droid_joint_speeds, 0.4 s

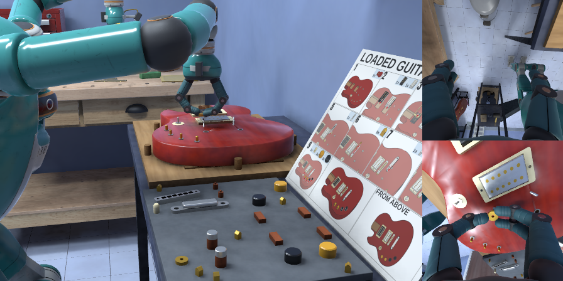R joints 118 47 -70 92 -82 97 -86, 515 -55 931, 0 -1 -100, 92 -38 0, 9, tips 0 -15 129, 12 11 131, -12 11 131. L joints 112 121 -63 121 -63 102 -59, 341 417 1026, 1 0 -100, 0 -100 0, 126, tips 0 75 145, 12 -74 147, -12 -74 147. Torso joints 380. Base. Camera 287 -1158 1209, 21 93 -29, 98 -22 0

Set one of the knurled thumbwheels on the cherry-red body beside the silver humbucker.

[-0.02, 0.00, -0.01, -0.01, -0.02, -0.01, -0.02, 0.95, 0.000, 0.000, 0.000, 0.000, 0.000, 0.000, 0.000, 0.000, 0.000, 0.00, 0.00, 0.00, 0.00, 0.00, 0.00, 0.00, 0.00, 0.000, 0.000, 0.000, 0.000, 0.000, 0.000, 0.000, 0.000, 0.000, 0.000, 0.000, 0.000, 0.000]
